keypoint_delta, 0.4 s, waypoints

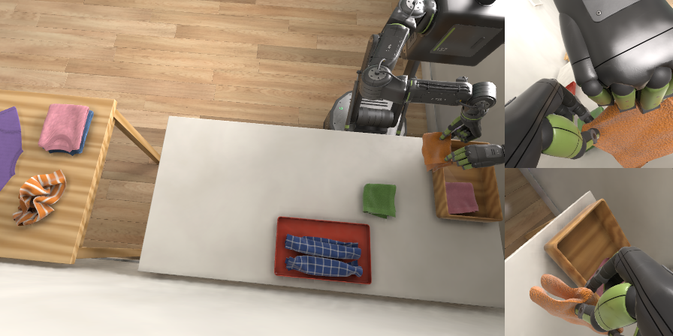R 708 931 400, -32 91 -27, 95 32 -1, 1, tips 15 32 125, 17 52 125, 6 45 63, -10 43 56, -22 42 51. L 707 932 316, -34 94 0, 94 34 -2, 0, tips 15 -42 123, 15 -61 125, 7 -45 63, -10 -43 56, -22 -41 51. Base. Camera 1125, 0 96 29, 100 0 0

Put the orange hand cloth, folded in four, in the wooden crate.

R499500500504502500496499500t502525490i503479490m500500500r500500500l501499500 L498500499502500501502500501t502483492i504521491m500500500r501501500l501501501 B494525500
